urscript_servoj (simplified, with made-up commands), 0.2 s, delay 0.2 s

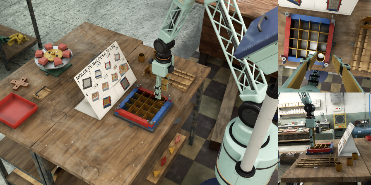R joints 9 30 131 1 20 -11, 578 -90 109, -1 0 -100, 1 -100 0, 70. Torso joints 166. Base. Camera -54 1171 1403, 39 -62 -68, -85 -53 0
servoj([0.1651, 0.5166, 2.2886, 0.0090, 0.3439, -0.1873])
rq_move(153)
set_torso([0.166])
set_base([0.000, 0.000, 0.0000])

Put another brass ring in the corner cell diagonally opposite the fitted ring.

servoj([0.2821, 0.5723, 2.1324, -0.0021, 0.4424, -0.2851])
set_base([0.000, 0.000, -0.0004])
